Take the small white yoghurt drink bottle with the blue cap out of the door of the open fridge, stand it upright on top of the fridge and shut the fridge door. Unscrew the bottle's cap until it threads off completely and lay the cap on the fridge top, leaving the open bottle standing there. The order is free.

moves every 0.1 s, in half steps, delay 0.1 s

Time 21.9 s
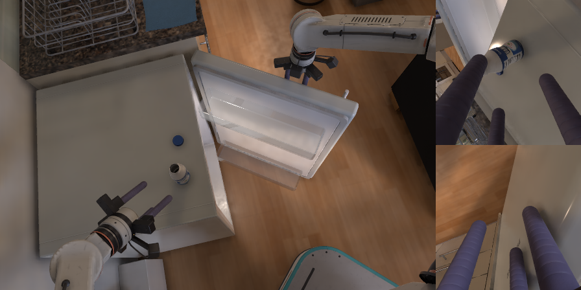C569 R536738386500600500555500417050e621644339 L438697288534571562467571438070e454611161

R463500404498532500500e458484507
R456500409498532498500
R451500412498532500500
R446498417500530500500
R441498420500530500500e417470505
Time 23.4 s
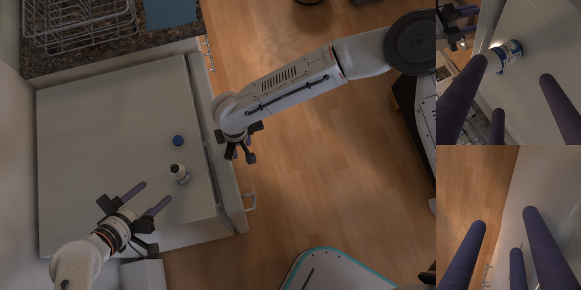C569 R487739333500600500473500404050e574623333 L438697288534571562467571438070e454611161

R499496494500504500500
R516492499
R536484505
R549472508
R557452510 L501500494
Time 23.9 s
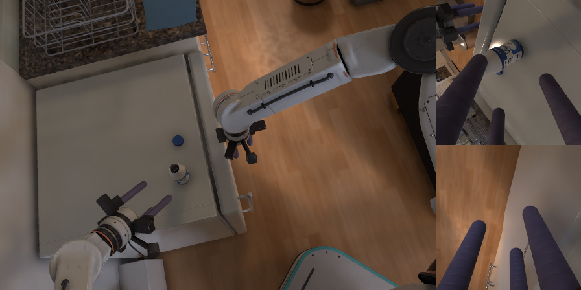C569 R489737333500600500470500405050e576622332 L438697288534570562467571438070e454611161

R558438508e563502513
R552440507
R542450507
R528466504
R518480502
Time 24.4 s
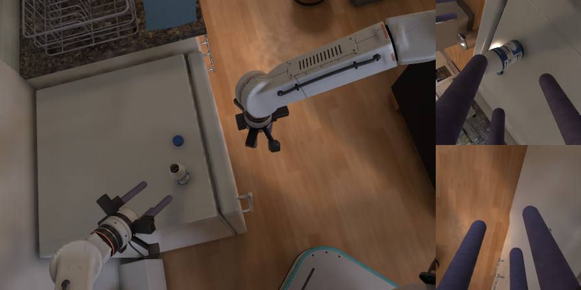C569 R503722336499600500470500405050e595617333 L438697288534570562467571438070e454611161

R509490498
hold
hold
hold
hold
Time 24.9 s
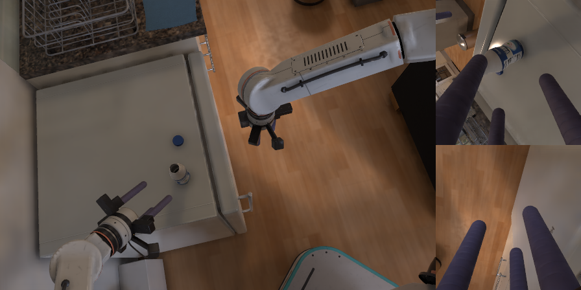C569 R505720337500600500470500405050e597616333 L438697288534571562467571438070e454611161

hold
hold
hold
hold
hold
